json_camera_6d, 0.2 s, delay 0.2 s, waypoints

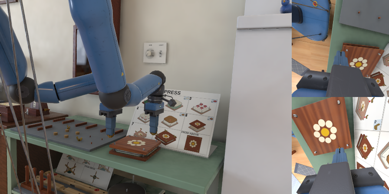R 34 144 1044, -5 99 12, 46 -8 88, 2. L -146 143 974, -5 99 12, 46 -9 88, 2. Base. Camera 1105, 5 -99 -12
{"right": {"position": [0.034, 0.144, 1.044], "rotation": [-0.887, -0.102, 0.450, 0.458, -0.085, 0.885], "gripper": 0.002}, "left": {"position": [-0.146, 0.143, 0.974], "rotation": [-0.886, -0.100, 0.453, 0.461, -0.088, 0.883], "gripper": 0.002}, "base": [0.000, 0.000, 0.000]}

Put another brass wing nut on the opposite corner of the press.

{"right": {"position": [0.033, 0.144, 1.046], "rotation": [-0.886, -0.098, 0.454, 0.462, -0.082, 0.883], "gripper": 0.000}, "left": {"position": [-0.147, 0.144, 0.977], "rotation": [-0.882, -0.097, 0.462, 0.469, -0.085, 0.879], "gripper": 0.000}, "base": [-0.002, -0.006, 0.000]}
